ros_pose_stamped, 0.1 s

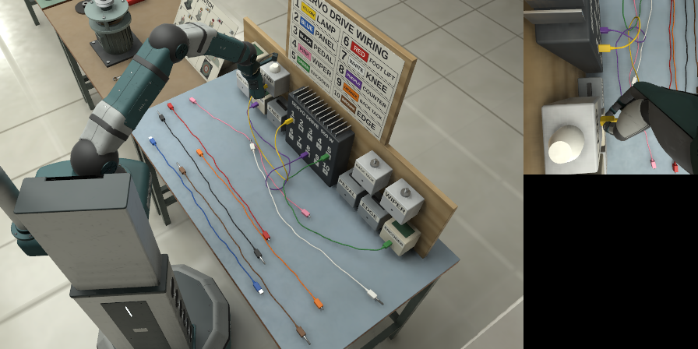R 569 -458 997, 74 -28 -61, -62 6 -78, 0, tips 10 39 122, 15 61 126, 7 45 63. Base. Camera -685 -372 2158, 59 -4 -80, -6 -100 0
pose: {position: {x: 0.5690, y: -0.4579, z: 0.9972}, orientation: {x: -0.570, y: 0.694, z: -0.383, w: 0.217}}
gripper: {position: 0.0000}
thumb: {thumb_x: 0.0098, thumb_y: 0.0389, thumb_z: 0.1220}
index: {index_x: 0.0154, index_y: 0.0611, index_z: 0.1257}
middle: {middle_x: 0.0066, middle_y: 0.0452, middle_z: 0.0625}
base: {forward: 0.0000, left: 0.0000, turn_left: 0.000}

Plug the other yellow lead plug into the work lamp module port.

pose: {position: {x: 0.5672, y: -0.4559, z: 0.9981}, orientation: {x: -0.570, y: 0.693, z: -0.384, w: 0.217}}
gripper: {position: 0.0038}
thumb: {thumb_x: 0.0098, thumb_y: 0.0349, thumb_z: 0.1220}
index: {index_x: 0.0154, index_y: 0.0651, index_z: 0.1258}
middle: {middle_x: 0.0066, middle_y: 0.0452, middle_z: 0.0624}
base: {forward: 0.0001, left: 0.0000, turn_left: 0.000}
